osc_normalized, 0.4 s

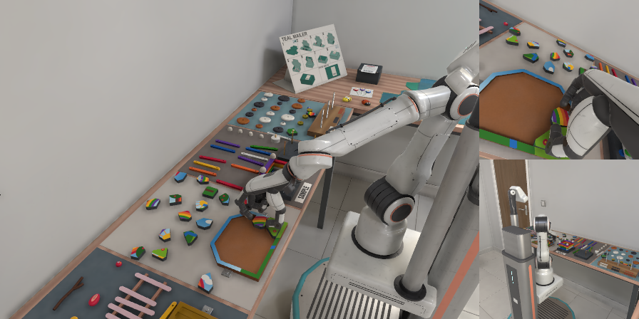R 393 253 18, -3 17 -98, 99 -9 -4, 26, tips 24 33 155, 23 100 156, 9 62 100, -14 58 88, -31 57 79. Camera 87 960 787, 38 -73 -57, -89 -46 -1

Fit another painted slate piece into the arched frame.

[0.038, 0.041, 0.113, -0.014, 0.002, 0.035, 0.63, 0.000, 0.000, 0.000, 0.000, -0.007, 0.000, 0.000, 0.000, 0.015, 0.001, 0.000, 0.019, -0.002, 0.002, 0.015]
